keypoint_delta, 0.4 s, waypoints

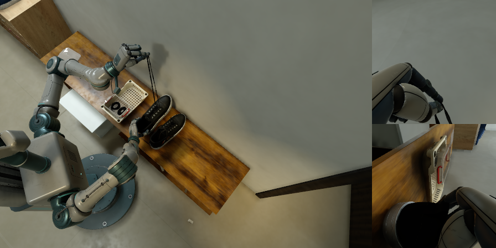R -216 1362 485, 59 60 55, -67 -2 74, 72, tips 9 12 121, 21 98 121, 3 100 122, -15 93 119, -28 93 103. L -132 791 597, 88 24 42, -16 97 -20, 0, tips 15 -45 123, 23 -52 120, 6 -35 74, -8 -29 64, -17 -31 56. Camera 1849, 3 94 35, 100 -4 0

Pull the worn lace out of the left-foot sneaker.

R502506501490502506510505484t508530494i500481503m501486500r503500500l500500500 L497442497507461506502460501t503478490i497514494m500500499r500500500l500500501
